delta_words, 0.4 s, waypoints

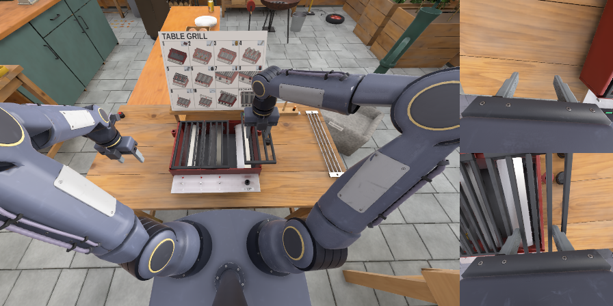R 105 495 391, 1 100 0, 100 -1 2, 60. L -386 553 313, 1 100 0, 100 -1 2, 68. Base. Camera 1504, 0 85 53, 100 0 0

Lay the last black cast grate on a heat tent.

R left 48 up 25 away 16 tipleft 1 close 10 L right 0 tipaway 0 B500500500
